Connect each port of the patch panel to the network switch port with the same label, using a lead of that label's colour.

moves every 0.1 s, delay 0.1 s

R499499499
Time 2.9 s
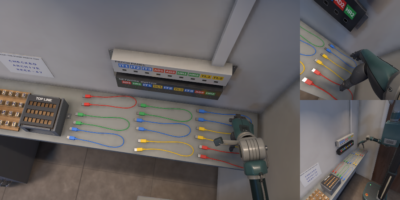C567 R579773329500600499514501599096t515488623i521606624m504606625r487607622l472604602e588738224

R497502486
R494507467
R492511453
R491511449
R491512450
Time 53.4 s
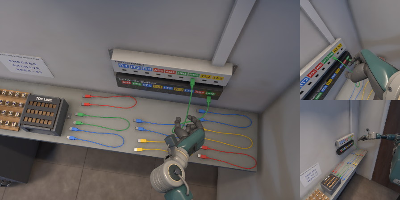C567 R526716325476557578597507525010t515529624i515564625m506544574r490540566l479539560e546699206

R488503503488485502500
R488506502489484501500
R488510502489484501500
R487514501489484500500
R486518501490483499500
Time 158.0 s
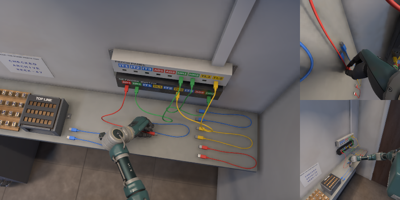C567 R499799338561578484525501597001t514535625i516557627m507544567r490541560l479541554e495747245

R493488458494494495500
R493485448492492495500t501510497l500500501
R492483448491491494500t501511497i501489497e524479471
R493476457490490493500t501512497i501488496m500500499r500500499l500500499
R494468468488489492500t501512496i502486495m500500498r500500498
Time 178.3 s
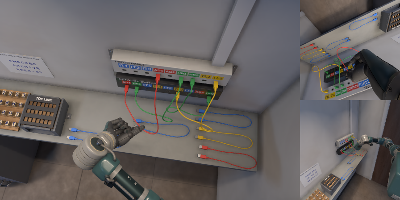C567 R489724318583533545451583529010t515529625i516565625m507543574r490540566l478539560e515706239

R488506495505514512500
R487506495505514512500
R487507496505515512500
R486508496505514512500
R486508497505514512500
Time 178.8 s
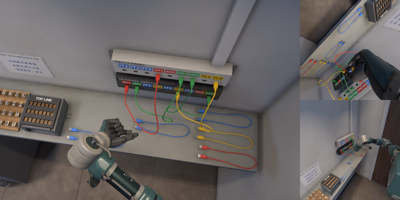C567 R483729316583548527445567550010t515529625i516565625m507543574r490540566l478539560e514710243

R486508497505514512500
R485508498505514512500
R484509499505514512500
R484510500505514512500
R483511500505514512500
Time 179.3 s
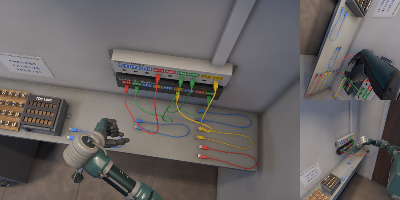C567 R475734314576565511448549569010t515529625i516565625m507543574r490540566l478539560e511714246

R482511500505514511500
R481512501505514511500
R480512503506514512500
R479513504506514512500
R479513503505514512500e494511505
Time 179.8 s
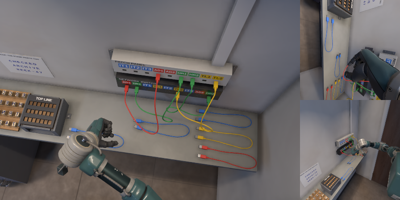C567 R465741315561579500460531586010t515529625i516565625m507543574r490540566l478539560e508721250

R479514503505514512500
R478514504505514512500
R478515504505514512500
R479514504505514512500
R479514503505514512500
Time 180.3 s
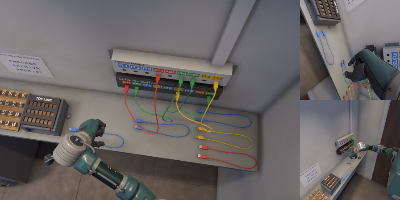C567 R454750317541591494479516596010t515529625i516565625m507543574r490540566l478539560e503729254

R479515503505514512500
R479516503505513513500
R480516504505512514500
R480517505505511514500
R481518505504510515500
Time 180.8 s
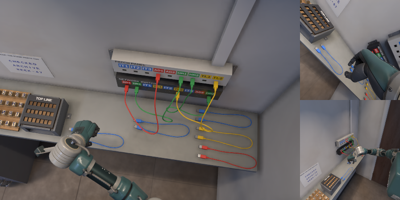C567 R442758320517598495501505600010t515529625i516565625m507543574r490540566l478539560e497739253

R482520505504508517500
R484521506504506518500
R485521506503504518500
R486521506503503518500
R487521507503502519500e501511479
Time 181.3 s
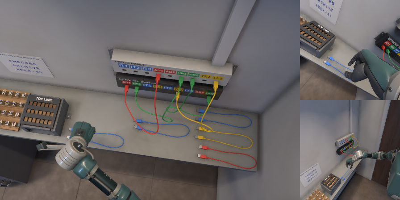C567 R433770324485599500512501599010t515529625i516565625m507543574r490540566l478539560e495748244

R487521507503501519500e501510479
R488522506503501519500e499510479
R489523506503500519500
R490524506503500519500
R490526506503500519500
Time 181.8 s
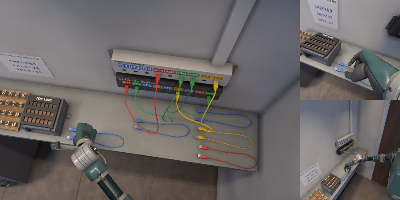C567 R425781328451587505513501599010t515529625i516565625m507543574r490540566l478539560e494753234

R493531504503500519500
R497534501503500517500
R499523500502501510500
hold
hold
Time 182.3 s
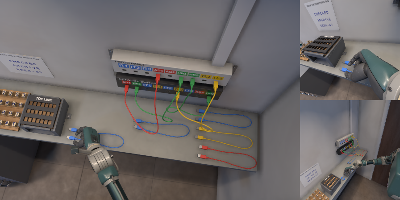C567 R422795330430571509513501599010t515529625i516565625m507543574r490540566l478539560e492757228

R499499499500500500500
hold
hold
R493505501500501500500t500498500i499502500
R487511503500502500500t500497500
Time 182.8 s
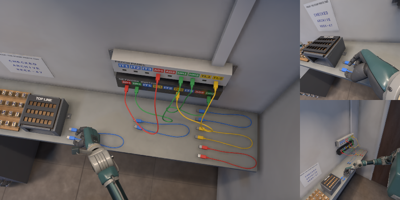C567 R422795330430571509514501599010t515529625i516565625m507543574r490540566l478539560e491758228

R487514503500502499500
R491513503501502499500i500501500
R494512501
R496510499
R498506499
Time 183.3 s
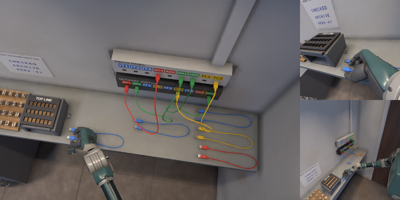C567 R417802331430571511516501599014t515526625i515567625m507544574r490540566l478539560e486762228

hold
hold
hold
R499501500499499500500t499506500i500495500
R499502500
Rt499506500i500494500
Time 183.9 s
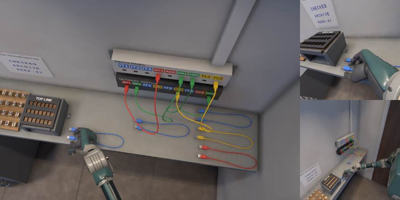C567 R417803332430571510516501599011t516528625i515565626m507543574r490540566l478539560e486762229

R498502498500499499500t499506500i500494500
Rt499506500i501494500
Rt499506500i501493500
R499502499499500500500t499504498i501495498
Rt499509496i501490496m500500498r500501498l501500498
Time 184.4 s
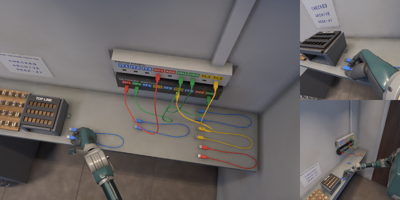C567 R417802332430571510515501599003t517534626i516560627m507543574r490540566l478539560e486762230

Rt500515494i502486494m500500497r500500497
R499499498t500516495i502486495m500500497r500500497l501500497
R499486498500501500500i502486495m500500497r500500497
R500471498500503500500m500500497r500500497l501500497
R509461497500507500500t500510497i501490497m500500497r500500497
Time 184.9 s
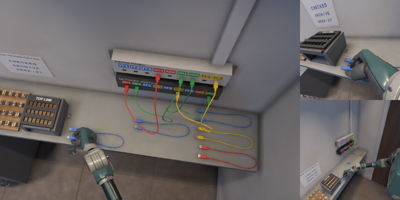C567 R417799332430571510516501599001t516535624i516559625m507544571r490540562l479539556e487761229

R522462495500511500500t500506498i501493498m500500497r500500497l500500498
R536473493500514500500m500500497r500501497l500501498
R546486491499516500500t500508497i501491497m500500497
R550494490499516500500t501510497i502490497m500500497r500501498l500501499e515489472
R551496491500516500500t501512496i502489496m500500497l500501499
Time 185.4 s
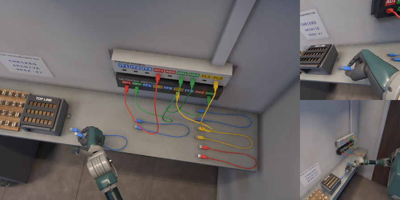C567 R435785329435571526539502592002t516534624i516559626m507544566r490541558l479540553e492758217

R551496492500517500500t501510497i502490497m500501498r500501498l500501499
R550495491499517500500t501508498i501492497l500501499
R549495491499517500500t501510497i501491497r499501499l500501499
R549495491499517500500t501511497i501489496m500500499r499501499
R546492492500517500500t501513496i502488496e501496483
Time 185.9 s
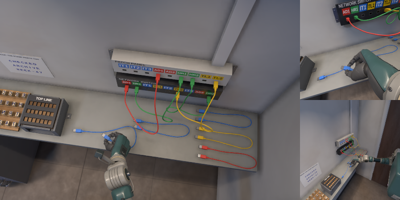C567 R463783325445571544565504576002t516534624i516559625m507545563r490542556l478542551e495755204

R541487492500518499500t501514495i502486495r500501499e498499488
R532481494499519499500t501515495
R524476495499519500500
R518472496500519500500
R513469496499519500500
